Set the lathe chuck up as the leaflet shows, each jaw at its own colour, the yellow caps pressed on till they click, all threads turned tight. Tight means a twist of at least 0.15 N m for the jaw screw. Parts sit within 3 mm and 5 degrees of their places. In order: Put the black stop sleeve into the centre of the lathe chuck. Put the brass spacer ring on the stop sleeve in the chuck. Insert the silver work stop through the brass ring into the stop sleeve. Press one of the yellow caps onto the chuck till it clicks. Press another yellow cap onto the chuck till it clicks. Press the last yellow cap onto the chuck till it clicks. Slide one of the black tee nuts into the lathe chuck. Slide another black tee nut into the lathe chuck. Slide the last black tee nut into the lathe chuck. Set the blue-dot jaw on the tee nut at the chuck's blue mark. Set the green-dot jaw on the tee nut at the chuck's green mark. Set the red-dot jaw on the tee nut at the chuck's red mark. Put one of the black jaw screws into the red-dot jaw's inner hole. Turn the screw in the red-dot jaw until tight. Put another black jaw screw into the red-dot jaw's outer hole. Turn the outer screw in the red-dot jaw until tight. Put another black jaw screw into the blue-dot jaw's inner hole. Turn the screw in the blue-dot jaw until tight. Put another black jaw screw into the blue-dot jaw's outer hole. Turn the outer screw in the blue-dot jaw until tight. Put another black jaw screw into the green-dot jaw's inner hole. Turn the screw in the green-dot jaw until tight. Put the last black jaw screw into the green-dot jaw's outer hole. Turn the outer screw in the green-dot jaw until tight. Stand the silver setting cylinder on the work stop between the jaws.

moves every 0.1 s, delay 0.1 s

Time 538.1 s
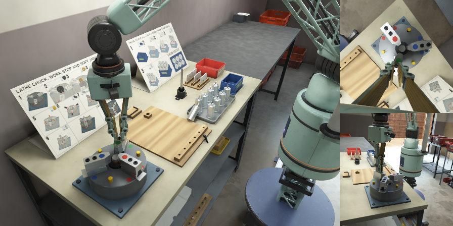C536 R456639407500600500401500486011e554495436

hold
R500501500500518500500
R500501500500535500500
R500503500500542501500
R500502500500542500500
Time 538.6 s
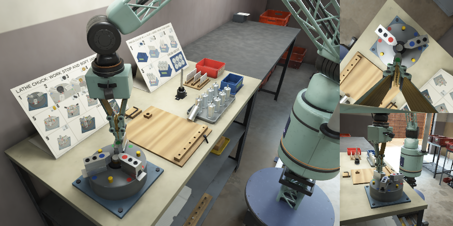C536 R456639406500600500401500517000e554495436

R500502500500541500500
R500502500500527500500
R500500500500490500500
hold
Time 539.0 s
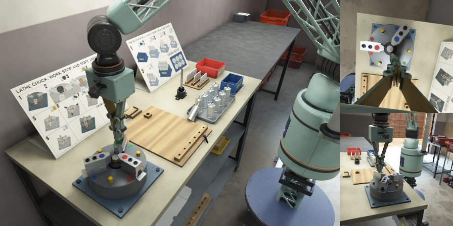C536 R456639406500600500418500558000e554495436

hold
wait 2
R500500500500500500518
hold
hold
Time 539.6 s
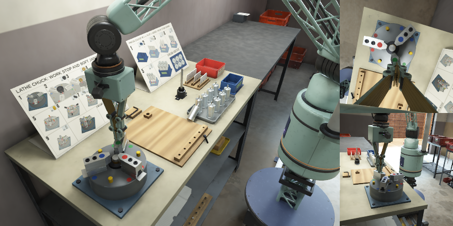C536 R456639406500600500410500544000e554495436

hold
hold
hold
hold
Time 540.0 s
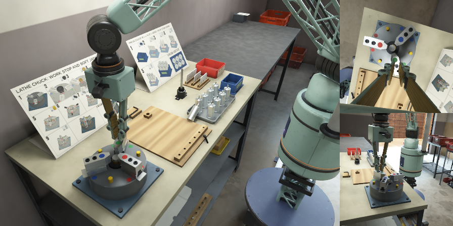C536 R456638406500600500410500544017e554495436

hold
R500501500500495500500
R500501500500480500500
R500501500500466500500
R499501500500460500500
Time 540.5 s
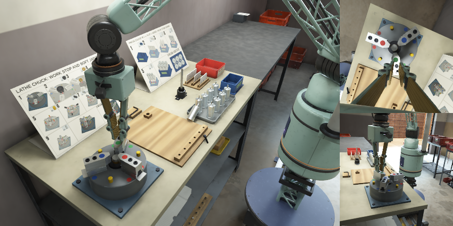C536 R456639406500600500402500520018e554495436

R500500500500464500500
R500501500500479500500
R500503500
hold
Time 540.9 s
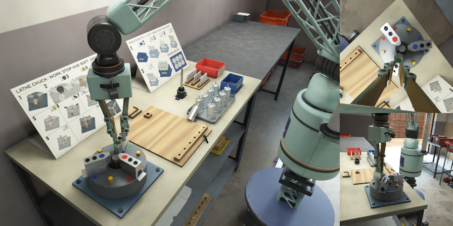C536 R456639406500600500401500486018e554495436

R500502500500501500482
hold
hold
hold
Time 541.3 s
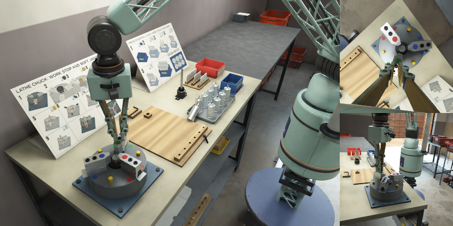C536 R456639406500600500401500486011e554495436

hold
hold
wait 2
R500501500500518500500
R500501500500535500500
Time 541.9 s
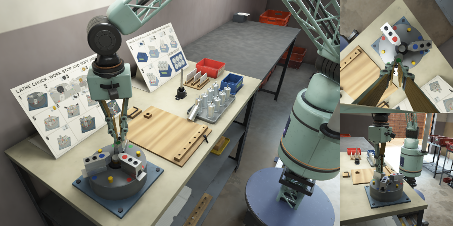C536 R456639406500600500400500494011e554495436

R500501500500543500500
R500501500500542500500
R501502500500542500500
R501502500500542500500
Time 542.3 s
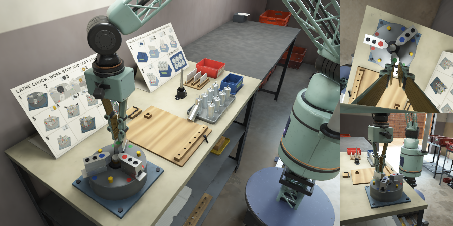C536 R456639407500600500415500553011e554495436

R501501500500542500500
R501501499500542499500
R501501499500543499500
R501501499500543500500
